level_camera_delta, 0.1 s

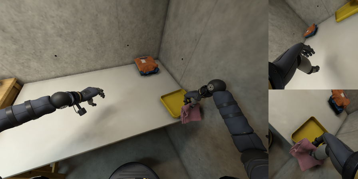R 358 583 369, 15 96 -25, -50 29 82, 10, tips 14 32 125, 21 57 126, 4 57 126, -12 50 122, -28 51 109. L -219 525 373, 10 97 23, -59 24 -77, 50, tips 15 -14 125, 21 -80 126, 4 -79 125, -12 -80 121, -28 -82 109. Base. Head 0 49. Camera 668, 0 75 66, 100 0 0

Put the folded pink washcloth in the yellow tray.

R493504518496500498490t501504499i500498500m500498499r500500499l500500500 L500500500500500500501t500500500i500500500m500500500r500500500l499500500 B500500500
